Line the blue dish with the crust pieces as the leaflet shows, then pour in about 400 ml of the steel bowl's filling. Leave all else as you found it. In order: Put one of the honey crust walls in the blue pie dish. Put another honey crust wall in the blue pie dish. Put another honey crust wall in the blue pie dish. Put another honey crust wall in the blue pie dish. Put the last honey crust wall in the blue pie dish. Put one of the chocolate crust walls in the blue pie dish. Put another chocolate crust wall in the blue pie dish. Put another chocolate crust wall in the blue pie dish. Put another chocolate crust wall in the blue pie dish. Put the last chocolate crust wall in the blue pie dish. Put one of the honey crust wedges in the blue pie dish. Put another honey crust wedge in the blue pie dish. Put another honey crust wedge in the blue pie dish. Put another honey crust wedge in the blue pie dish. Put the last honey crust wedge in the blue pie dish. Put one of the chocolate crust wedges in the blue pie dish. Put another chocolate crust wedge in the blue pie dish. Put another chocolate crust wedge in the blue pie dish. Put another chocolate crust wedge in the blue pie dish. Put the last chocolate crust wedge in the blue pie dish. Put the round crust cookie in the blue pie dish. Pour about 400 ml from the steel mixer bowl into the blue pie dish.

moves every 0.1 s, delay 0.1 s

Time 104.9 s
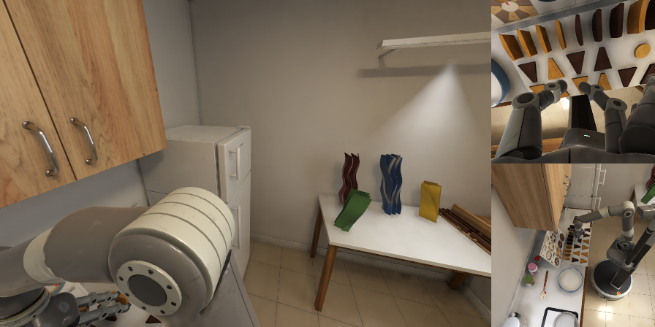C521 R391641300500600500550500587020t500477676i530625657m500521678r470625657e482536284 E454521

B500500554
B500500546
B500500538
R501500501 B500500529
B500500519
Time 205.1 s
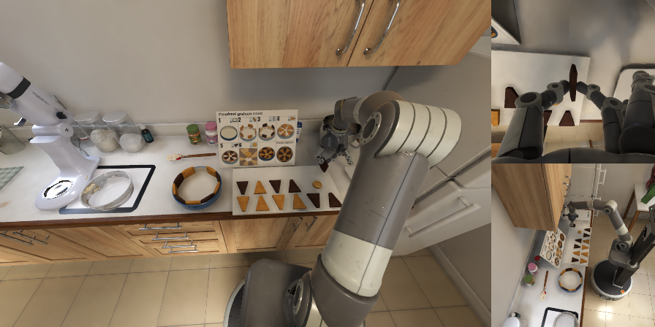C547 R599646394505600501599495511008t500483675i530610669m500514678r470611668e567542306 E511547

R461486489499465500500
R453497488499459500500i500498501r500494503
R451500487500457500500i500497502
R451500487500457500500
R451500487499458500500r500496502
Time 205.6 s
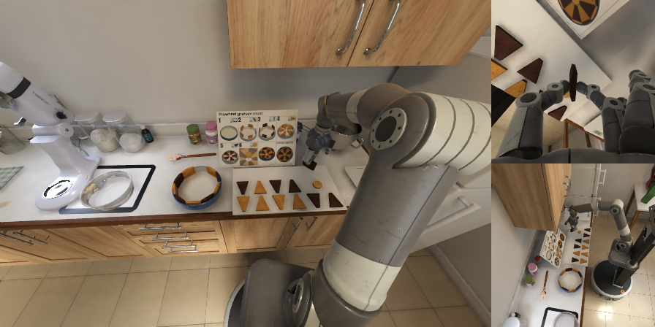C547 R576641388504600505567494574008t500483675i530605672m500514678r470601674e561534295 E511547

R451500488499458501500i500499500r500495502
R451500489499457501500
R451500490499457500500
R450500492499458500500i500497501m500490496r500498501
R450500494499458501500
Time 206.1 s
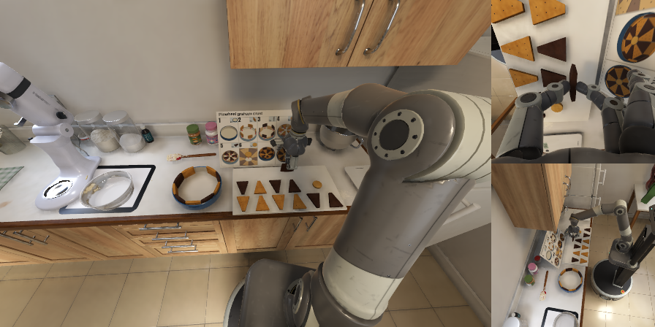C547 R548641381500600505489495599008t500483675i530603673m500514678r470595676e556530289 E511547

R451500495499457501500i500495502
R450500497500457501500i500495502
R449500499500458501500e500506512
R449500501500458500500e501509518
R449500503500457500500
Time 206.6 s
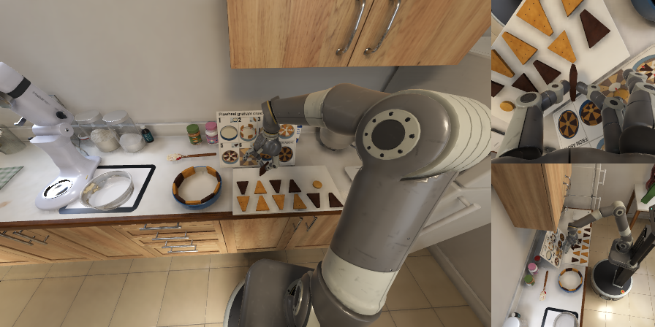C547 R520641380497600503419496559008t500483675i530596675m500514677r470594677e554531292 E511547

R448500505499457501500
R448500506499458501500
R448501508500458500500
R447500510501457500500
R447500511500457501500
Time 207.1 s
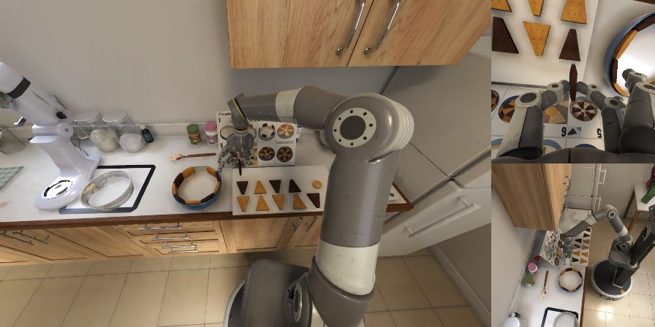C547 R490641383496600498402496479008t500483675i530596676m500514677r470594677e550540307 E511547

R447500512500457501500
R447501513501457500500
R446501513501458500500
R447500512500459501500
R450500512500460501500
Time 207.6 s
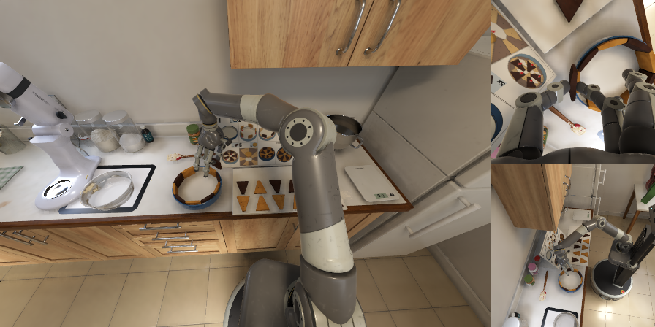C547 R460641390499600495450495413008t500483675i530596676m500514677r470594677e535556325 E511547

R456501511501464500500
R465503508501471500500
R476503505501481500500
R488503503501490501500
R496503502501496501500
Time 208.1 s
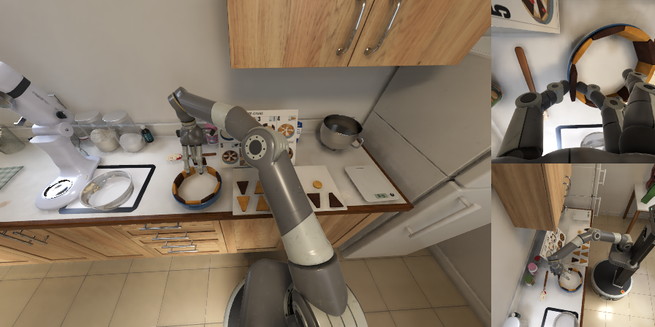C547 R441642394501600494502494400008t500483675i530596676m500514677r470594677e513571330 E511547

hold
R500500500
hold
hold
hold
R501502500500501501500
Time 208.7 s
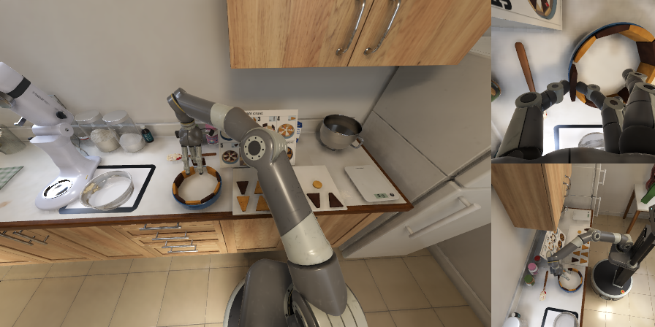C547 R440643394501600495504495400008t500483675i530596676m500514677r470594677e512572331 E511547

R501504500
R501506500
R500507500500500501500
R500506499
R501504497
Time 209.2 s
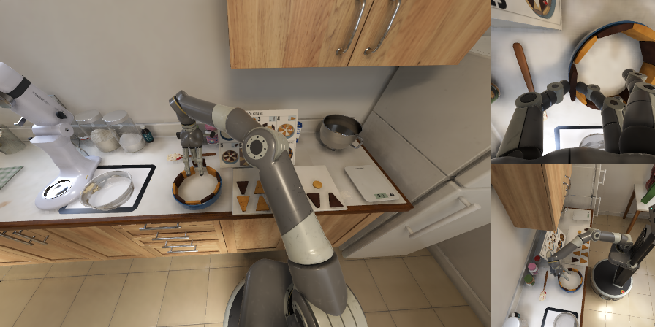C547 R441646395500600495503495400008t500483675i530596676m500514677r470594677e514572331 E511547

R500504496
R500504496
R501508498
R501511500
R500515500
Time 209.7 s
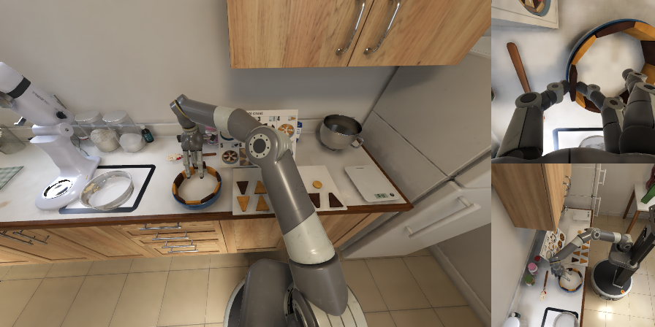C547 R441649393499600495503495400008t500483675i530596676m500514677r470594677e515572332 E511547

R500516500e503508506
R500514500
R500510501
R500507501
R501504500
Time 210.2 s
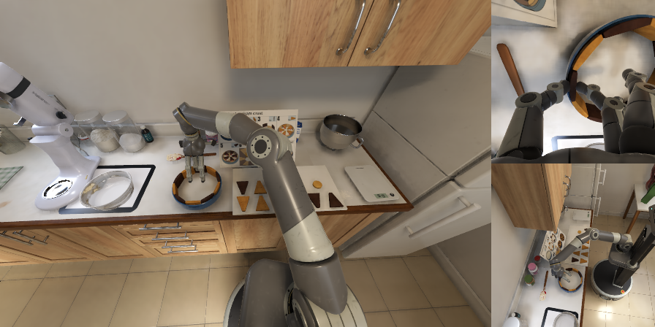C547 R440656393499600495503495400008t500483675i530596676m500514677r470594677e516575334 E511547

R501501500
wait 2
Rt500503499m500495499
Rt500499500m500499500
Rt500498500m500501500
R500502500t500497500m500503500
Rt500496500m500504500
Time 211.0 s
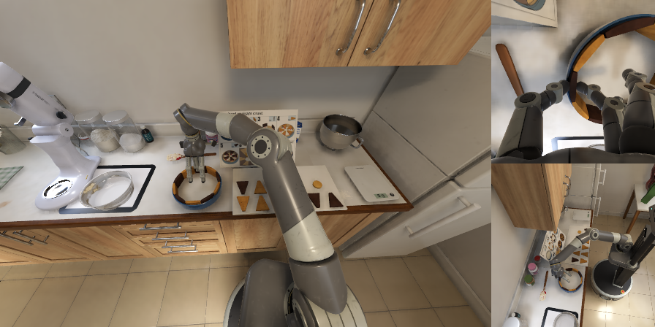C547 R441657393499600495503495400011t500481675i530596676m500516678r470594677e516575334 E511547

Rt500497500
Rt500497500
Rt500498500
R500494500
R500485500t500500501i500502499r500502499
R505478496500504500500i500514492m500501500r500516492
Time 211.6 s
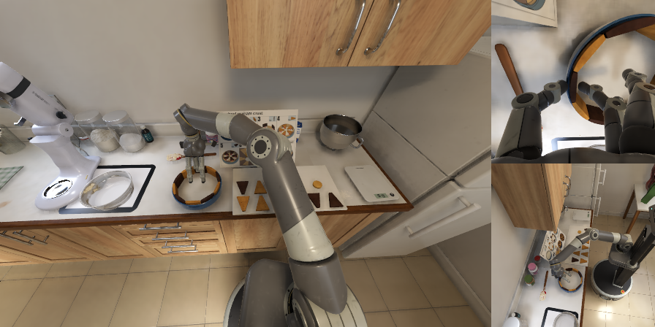C547 R441657393499600495503495400018t500478675i530596676m500519678r470594677e516575334 E511547

R512475491501511500500t500500501i500520488r500517491
R522479485501520499500t500499500i500520488m500501500r500516490
R530488478502528499500i500516489m500501500r500513491
R532495477502529499500i500510493r500513490
R527497480501524499500r500510492
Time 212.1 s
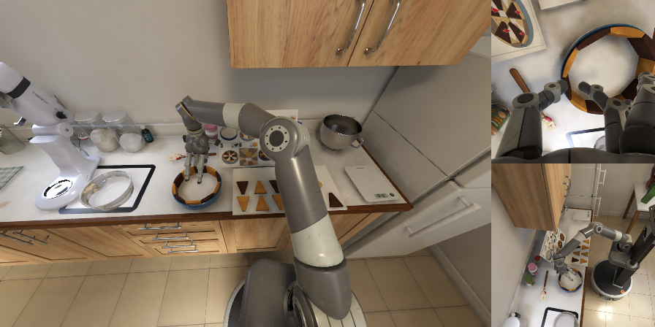C547 R449647387499600498474498403020t500477676i530619662m500520678r470614666e527561328 E511547

R519498486501518499500i500502498
R511499492500511499500i500501499r500504496
R506499496499505499500i500503498r500503497
Rr500503497
Ri500502498r500504496
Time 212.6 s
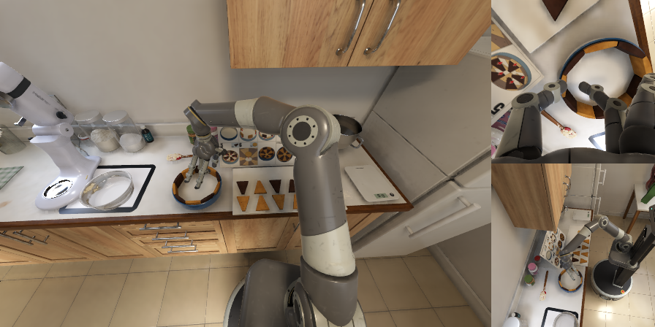C547 R459645380500600500446500416021t500477676i530623659m500521678r470622660e534552321 E511547

R500500500500500500500
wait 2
Rt500498501i500499501m500502501
Rt500484505i500493506m500516504
Rt500460507i500481514m500534505
Rt500443502i500472518m500555502
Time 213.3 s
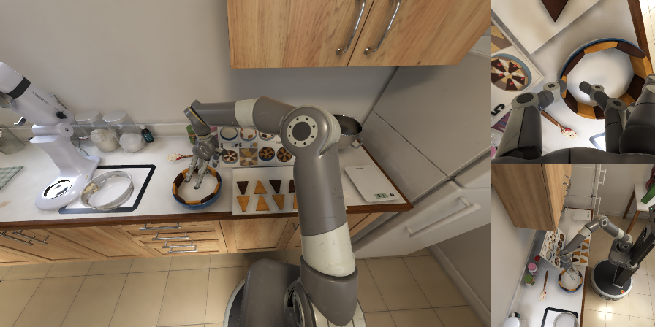C547 R459646380500600500446500416028t500474677i530623658m500525680r470622660e534552321 E511547

Rt500448496i500473515m500554496
Rt500466494
Rt500482495m500517495
Rt500489496
Rt500493497
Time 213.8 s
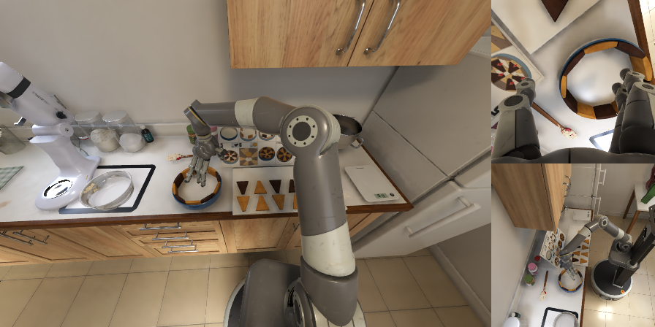C547 R459646380500600500446500416152t500413678i530592677m500588679r470622660e534552321 E511547

R503500498500503500500t500503499i500492501m500494500r500503497e504500500
R510501493500511500500t500510499i500487500m500488500e509494495
R519501486500520500500t500511500i500488500m500489500e513486487
R528501480500529500500t500510499i500490499m500490499e517479479
R534502476500536500500t500508500i500489500m500489500e519475473
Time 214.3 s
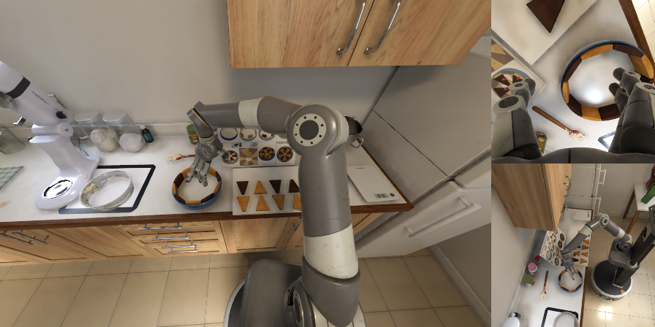C547 R463646377500600500433500426138t500418676i530579678m500579679r470621660e538549318 E511547

R537503474500539500500t500507500i500489500m500489500
R537503473500540500500t500506500i500488500m500488500
R537503473499540500500t500507500i500488500m500489500
R537503474499540500500t500507499i500488500m500489500
R536504475499539500500t500508499i500488500m500488500
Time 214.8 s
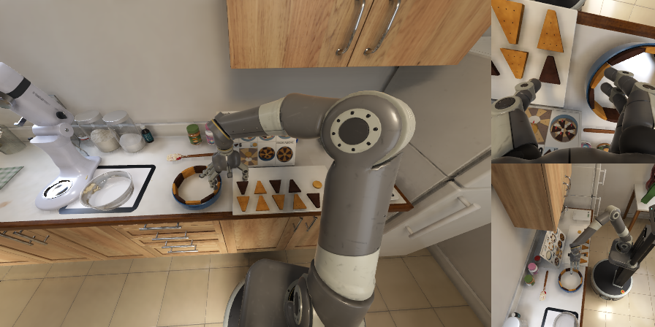C547 R483648363500600501400500492111t500428677i530562678m500562678r470621660e546535300 E511547

R531506477499534500500t500509500i500488500m500488500
R523511484499524500500t500510500i500488500m500488500
R514514491500514499500t500510500i500488500m500488500
R506512496500506499500t500511500i500495500m500495500
R501506498t500510500i500495500m500495500
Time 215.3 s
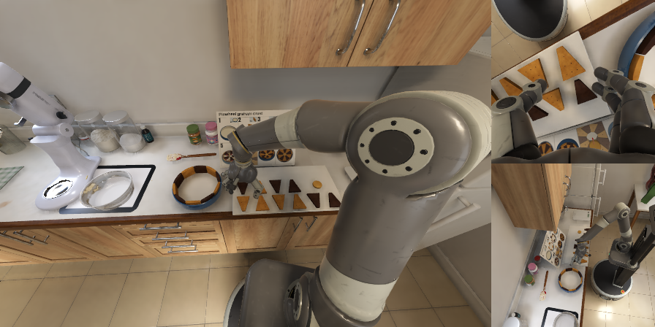C547 R498653353500600501411500546081t500440676i530544678m500545678r470621660e546529286 E511547

R500502500t500511500i500497500m500496500
Rt500512500
Rt500501500m500499500
Rt500503499i500495499m500496499r500502498
Rt500505500i500499500m500499500r500504497
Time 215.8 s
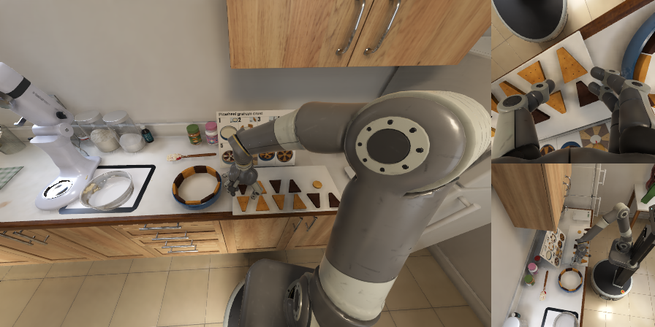C547 R498655352500600500411500546062t500453676i530539678m500539678r470621660e546529287 E511547

R500502500t500506499i500497499m500496499r500503497
R500506500t500505500i500502500m500501500r500504496
R501511500r500502498
R501515500
R500516500
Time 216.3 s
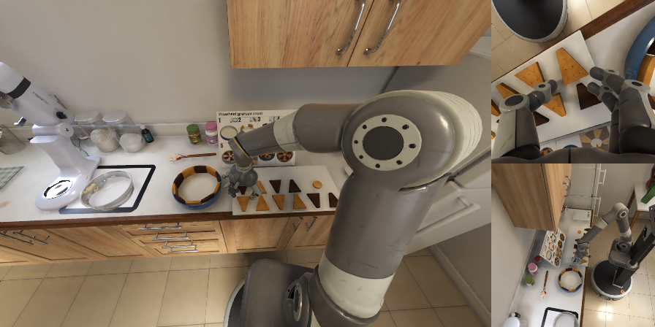C547 R499658352501600500411500546055t500459676i530538678m500538678r470624657e547530289 E511547

R500513499
R500509499
hold
R500502500
hold
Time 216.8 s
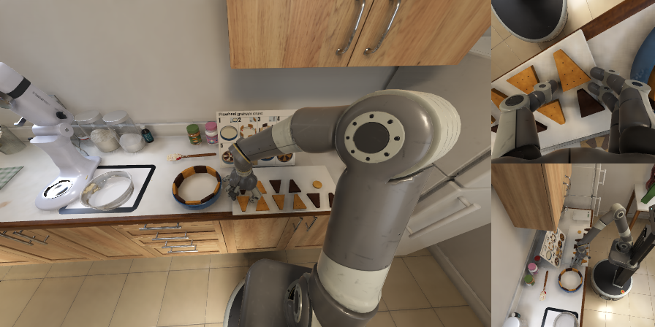C547 R498663352500600500411500546055t500459676i530538678m500538678r470625657e547531293 E511547

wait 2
Rt500506500i500494500m500494500
Rt500501500i500500501m500500501
Rt500503500i500498500m500498500r500496503
Rt500505500i500495500m500495500r500500501
Ri500495500r500501499
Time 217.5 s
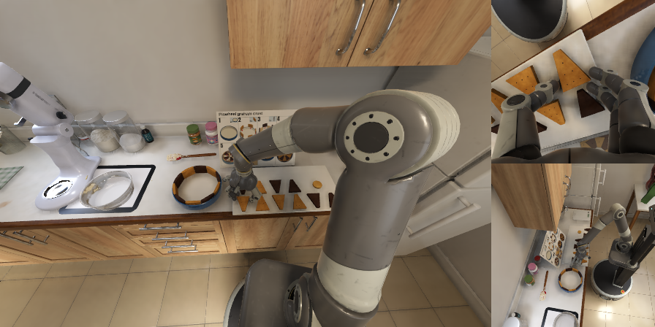C547 R498664352500600500411500546050t500462676i530536678m500536678r470624658e547531293 E511547

Rt500505500i500495500m500495500
Rt500505500i500495500m500495500
Rt500502500i500499500m500499500r500500501
R501500498500501500500t500502499i500498499m500499499r500495504
R502500493500502500500t500503499i500497499m500498499r500493506
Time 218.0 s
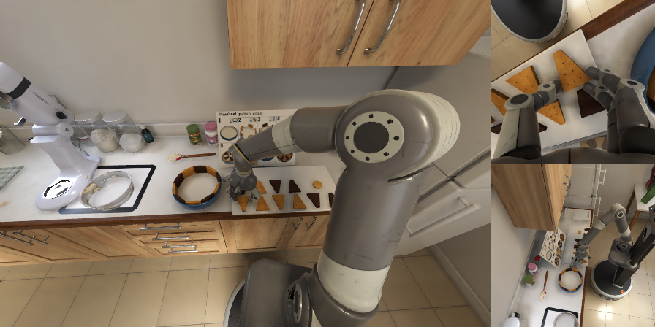C547 R498664352500600500411500546039t500467676i530531678m500529678r470625657e547531293 E511547

R502500486500503500500
R503499481500505500500m500498500
R503500480500505500500r500502498
R503500483500504500500r500503498
R502500488499503500500
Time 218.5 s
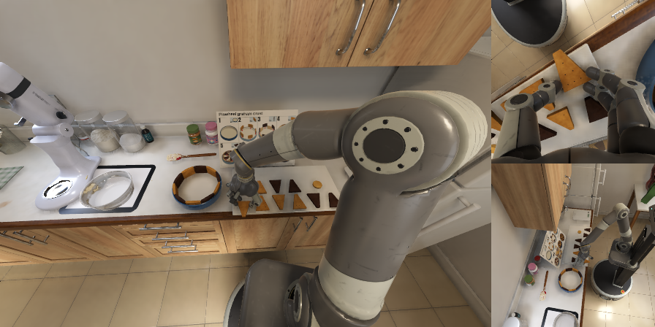C547 R500664344500600501415500552038t500468676i530530678m500529678r470614666e546529287 E511547

R501500494499502500500
R500500497
hold
hold
hold
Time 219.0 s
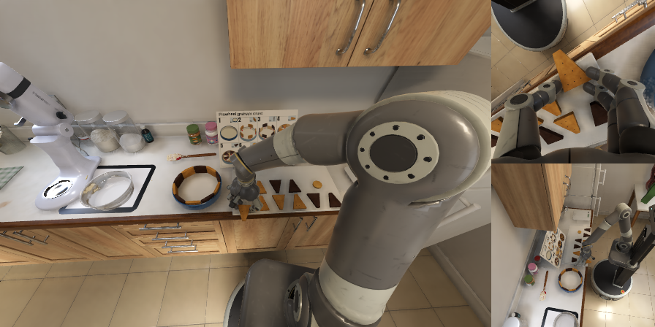C547 R500664341500600500417500555038t500468676i530530678m500529678r470616665e545528284 E511547

R501499500
R501498500t500501500i500499500m500499500r500501500
R500495500t500499500i500501500m500501500
R500493500t500498500i500502500m500502500
R499492497500496500500t500497500i500503500m500504500r500501499
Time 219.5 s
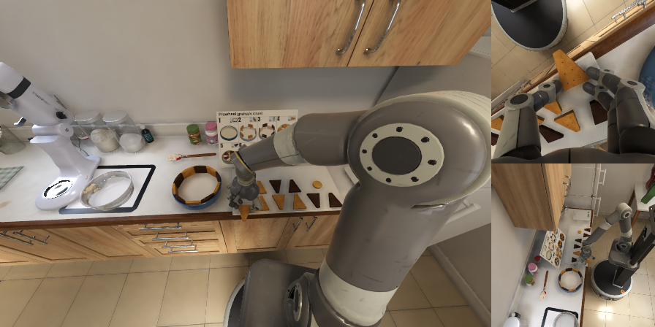C547 R500662341500600500417500555038t500468676i530530678m500529678r470616664e545527283 E511547

R499494492500490500500m500504500r500505496
R498497484501481500500r500506495
R497499478502472500500r500506495
R497502476502469499500t500499500r500504496
R497505478501472499500r500503497
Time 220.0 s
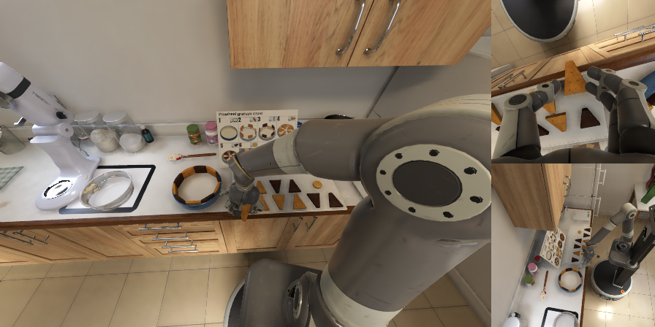C547 R499660333500600502403500523045t500465676i530533678m500533678r470622659e543525274 E511547

R498509486500483500500
R500511495500494500500
R500509500
R500505500
hold
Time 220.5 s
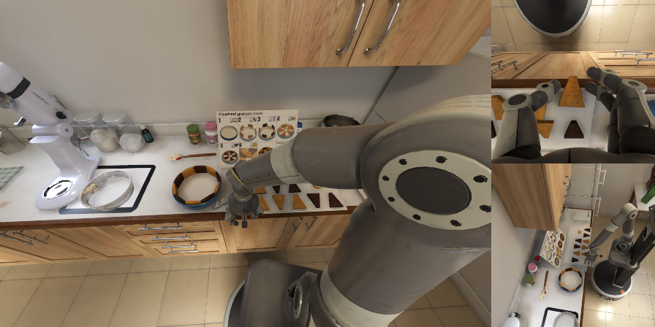C547 R498665328500600503400500501045t500464676i530533678m500533678r470624657e543525273 E511547

hold
hold
Rt500508500i500492500m500492500
Rt500511500i500488500m500489500
Rt500511500i500488500m500489500
Rt500508500i500494500m500494500
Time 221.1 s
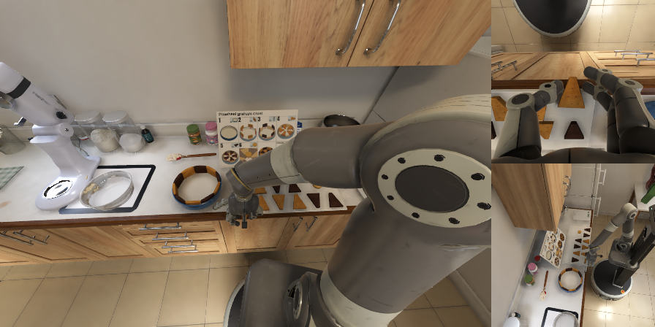C547 R498665328500600503400500501030t500471676i530525678m500525678r470624657e543525273 E511547

Rt500503499i500498499r500499501
Rt500506498i500496498m500495498r500495504
Ri500496499r500493506
Rt500504499i500498500m500495499r500492506
R500499500i500499500m500495499r500492506
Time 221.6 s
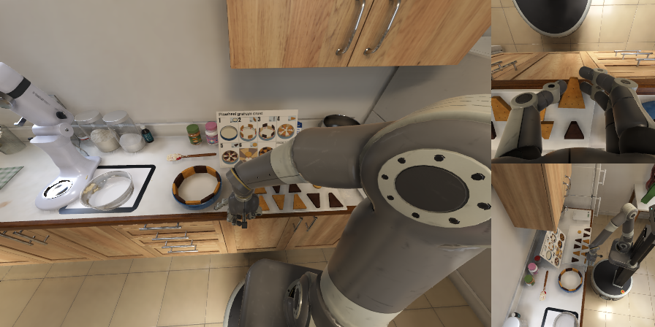C547 R498665328500600503400500502022t500477675i530518677m500522678r470619661e543525273 E511547

R500496500t500504499i500499500r500492506
R500490500m500494498r500492505
R500484500t500505499r500492505
R500481500i500499500m500493498r500492505
R500481500i500499500r500492505
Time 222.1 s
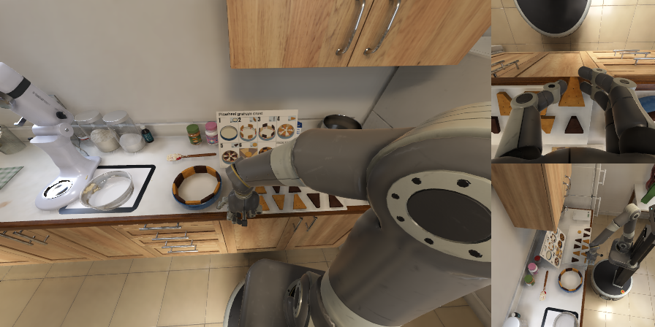C547 R498660328500600503400500502022t500477675i530517677m500522678r470607669e541524268 E511547

R500486500t500506499i500498500m500492498r500492504
R500494500t500506498i500498499m500491497r500491504
Rt500507498i500498499
Rt500508497i500497499m500489497r500496502
hold
